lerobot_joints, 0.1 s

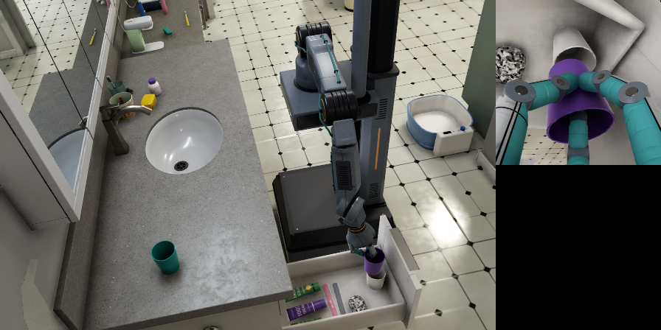R joints -88 87 69 30 29 -131, 15 574 161, -25 7 -97, -97 4 26, 1, tips 0 -8 146, 7 4 147, -8 5 146. Torso joints 537. Camera 364 1446 1486, 1 -73 -68, -98 11 -13
{"j1.pos": -88.0, "j2.pos": 87.2, "j3.pos": 68.7, "j4.pos": 29.8, "j5.pos": 29.0, "j6.pos": -130.5, "grip.pos": 1, "thumb_x.pos": 0.0, "thumb_y.pos": -8.2, "thumb_z.pos": 145.7, "index_x.pos": 7.2, "index_y.pos": 4.3, "index_z.pos": 146.5, "middle_x.pos": -8.2, "middle_y.pos": 4.8, "middle_z.pos": 146.1, "t1.pos": 536.7}

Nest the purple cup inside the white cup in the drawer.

{"j1.pos": -88.5, "j2.pos": 87.6, "j3.pos": 68.7, "j4.pos": 30.7, "j5.pos": 28.1, "j6.pos": -130.5, "grip.pos": 0, "thumb_x.pos": -1.0, "thumb_y.pos": -4.1, "thumb_z.pos": 143.6, "index_x.pos": 0.9, "index_y.pos": 3.1, "index_z.pos": 144.0, "middle_x.pos": 1.7, "middle_y.pos": -0.6, "middle_z.pos": 140.3, "t1.pos": 536.7}
